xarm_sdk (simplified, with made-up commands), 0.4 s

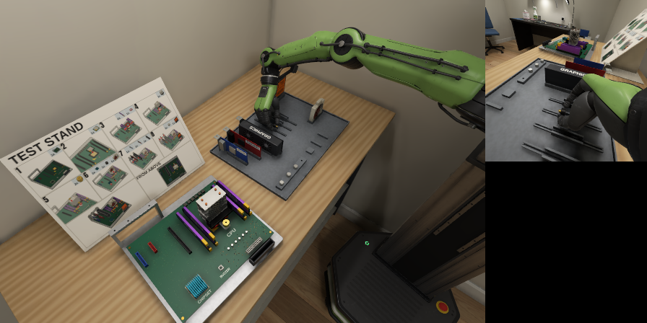R 166 -644 32, -8 41 -91, 98 19 0, 11, tips 15 28 124, 15 65 126, 6 42 72, -10 40 66. Base. Camera 724 -155 730, -40 -48 -78, -76 65 0
arm.set_servo_cartesian([165.7, -643.7, 32.1, -179.8, -24.7, 101.1])
arm.set_gripper_position(94)
arm.move_thumb(14.8, 28.1, 124.3)
arm.move_index(15.0, 65.1, 125.6)
arm.move_middle(6.5, 42.4, 72.0)
arm.move_ring(-10.0, 40.3, 65.6)
base.move(0.0, 0.0, 0.0)

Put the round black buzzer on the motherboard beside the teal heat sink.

arm.set_servo_cartesian([166.0, -644.5, 31.6, -180.1, -24.4, 100.8])
arm.set_gripper_position(60)
arm.move_thumb(14.8, 32.0, 124.3)
arm.move_index(15.0, 60.0, 125.6)
arm.move_middle(6.5, 42.8, 73.4)
arm.move_ring(-10.0, 40.4, 65.8)
